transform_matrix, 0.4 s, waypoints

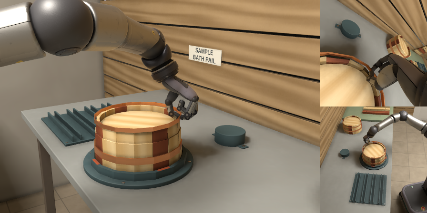R 587 -353 113, -5 13 -99, 50 -86 -14, 0, tips 15 32 91, 16 43 92, 6 38 52, -8 36 47. Base. Camera -50 -771 380, 76 58 -29, 60 -80 0
matrix: 0.866 0.497 -0.052 0.587 0.499 -0.856 0.132 -0.353 0.021 -0.140 -0.990 0.113; gripper: 0.000; thumb: 0.015 0.032 0.091; index: 0.016 0.043 0.092; middle: 0.006 0.038 0.052; ring: -0.008 0.036 0.047
base: 0.000 0.000 0.000

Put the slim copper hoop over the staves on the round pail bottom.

matrix: 0.866 0.497 -0.053 0.587 0.500 -0.856 0.132 -0.353 0.021 -0.141 -0.990 0.110; thumb: 0.020 0.057 0.069; index: 0.022 0.022 0.071; middle: 0.005 0.038 0.053
